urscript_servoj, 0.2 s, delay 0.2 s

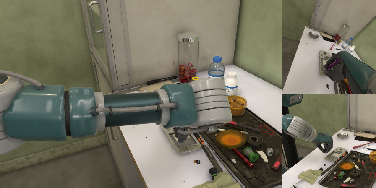R joints 82 53 -92 49 138 -73 -76, 621 -341 59, -5 18 -98, 47 87 14, 0, tips 16 39 124, 24 54 125, 6 54 125, -10 41 61, -21 40 55. Torso joints 578. Camera 398 -757 447, 26 83 -49, 94 -33 -8
servoj([1.4326, 0.9292, -1.5976, 0.8508, 2.3999, -1.2661, -1.3183])
rq_move(255)
set_thumb([0.016, 0.039, 0.124])
set_index([0.024, 0.054, 0.125])
set_middle([0.006, 0.054, 0.125])
set_ring([-0.010, 0.041, 0.061])
set_little([-0.021, 0.040, 0.055])
set_torso([0.578])

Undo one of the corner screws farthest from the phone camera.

servoj([1.5555, 1.1726, -1.7952, 1.3677, 2.1217, -0.6561, -0.5551])
set_thumb([0.015, 0.042, 0.123])
set_index([0.023, 0.052, 0.125])
set_middle([0.006, 0.053, 0.125])
